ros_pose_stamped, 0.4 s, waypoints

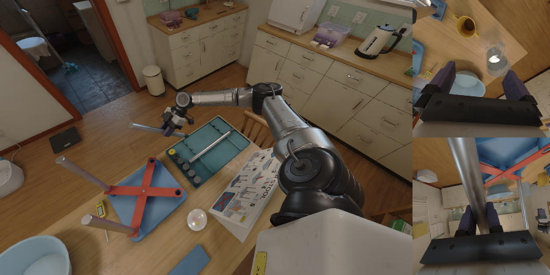R 531 -403 232, 35 69 -64, -89 45 0, 24. L 360 330 310, 0 0 -100, 0 100 0, 94. Base. Camera 188 -67 808, 22 -54 -81, -92 -38 0
right_pose: {position: {x: 0.5306, y: -0.4034, z: 0.2321}, orientation: {x: -0.475, y: 0.771, z: 0.222, w: 0.361}}
right_gripper: {position: 0.0238}
left_pose: {position: {x: 0.3602, y: 0.3298, z: 0.3098}, orientation: {x: 0.000, y: -1.000, z: 0.000, w: 0.000}}
left_gripper: {position: 0.0940}
base: {forward: 0.0000, left: 0.0000, turn_left: 0.000}

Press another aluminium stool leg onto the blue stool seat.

right_pose: {position: {x: 0.5713, y: -0.3404, z: 0.2725}, orientation: {x: -0.417, y: 0.673, z: 0.321, w: 0.520}}
right_gripper: {position: 0.0139}
left_pose: {position: {x: 0.3602, y: 0.3295, z: 0.3098}, orientation: {x: 0.000, y: -1.000, z: 0.000, w: 0.000}}
base: {forward: 0.0000, left: 0.0002, turn_left: 0.000}
